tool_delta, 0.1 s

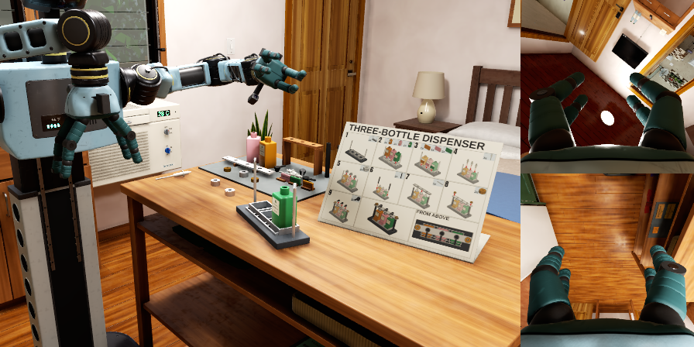R -285 240 811, 0 100 0, 74 0 68, 112, tips 19 -66 131, 19 66 131, -19 66 131, -19 -66 131. L 56 114 1107, 31 -9 -95, 82 52 23, 60, tips 19 38 131, 19 -38 131, -19 -38 131, -19 38 131. Base. Camera 548, 0 31 95, 100 -1 0

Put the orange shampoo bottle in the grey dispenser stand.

R500500500500500500500 L561510450517553567501i500500500r500500500 B500500500
